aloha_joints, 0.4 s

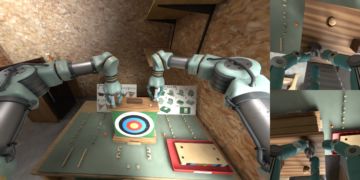R joints 112 15 -111 64 -97 104 -44, 604 -105 363, 0 0 -100, -57 -82 0, 33, tips 0 -25 147, 21 12 147, -21 12 147. L joints 108 29 -96 91 -112 114 -26, 526 141 364, 0 0 -100, 65 -76 0, 27, tips 0 25 146, 16 -11 145, -17 -10 146. Torso joints 496. Base. Camera 119 4 714, 85 3 -53, 4 -100 0
[1.885, 0.507, -1.672, 1.580, -1.957, 1.983, -0.456, 0.19, 0.000, 0.025, 0.146, 0.016, -0.011, 0.145, -0.017, -0.010, 0.146, 1.955, 0.254, -1.939, 1.111, -1.694, 1.822, -0.762, 0.24, 0.000, -0.025, 0.147, 0.021, 0.012, 0.147, -0.021, 0.012, 0.147, 0.496, 0.000, 0.000, 0.000]

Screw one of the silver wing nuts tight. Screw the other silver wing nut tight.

[1.922, 0.519, -1.734, 1.580, -1.898, 1.926, -1.050, 0.20, 0.000, 0.024, 0.146, 0.018, -0.010, 0.146, -0.019, -0.011, 0.146, 1.948, 0.275, -1.905, 1.158, -1.729, 1.837, -0.138, 0.24, 0.000, -0.024, 0.146, 0.021, 0.012, 0.147, -0.025, 0.010, 0.147, 0.496, 0.000, 0.000, 0.000]
